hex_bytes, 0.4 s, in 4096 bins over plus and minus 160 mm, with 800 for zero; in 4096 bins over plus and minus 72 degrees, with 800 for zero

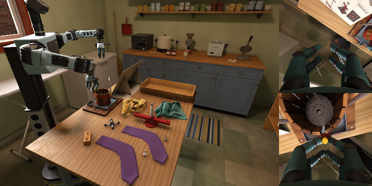R -398 591 1191, 1 100 -3, -63 -2 -78, 12, tips 18 -15 131, 19 13 131, -19 5 128, -19 -7 128. L -370 396 1521, 0 100 0, 11 0 -99, 20, tips 18 18 131, 19 -18 131, -19 -18 131, -19 18 131. Base. Camera 725, 0 47 88, 100 0 0

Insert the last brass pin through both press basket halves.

800800800800800800C6580074D81B8008EB8318008BE82680074F8248047FF802800800800D0C800800800800800800800800800800800800800800800
